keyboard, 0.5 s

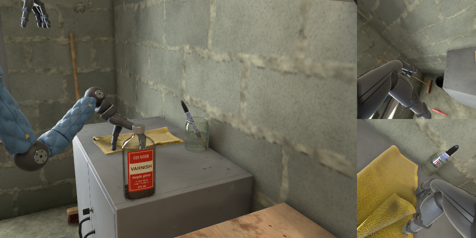R -182 429 1064, 3 100 -6, 99 -2 15, 86, tips 17 -5 124, 28 97 125, 6 98 125, -17 98 121. L -553 -4 1226, 0 100 0, -31 0 -95, 96, tips 17 13 122, 29 -106 123, 6 -107 125, -18 -107 121. Camera 448, 1 29 96, 100 -2 0

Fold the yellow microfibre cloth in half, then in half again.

R> d3 f1 w2 q1 z10 thumb 0 -13 -3 index 1 11 -3 middle 0 8 0 ring -1 8 0
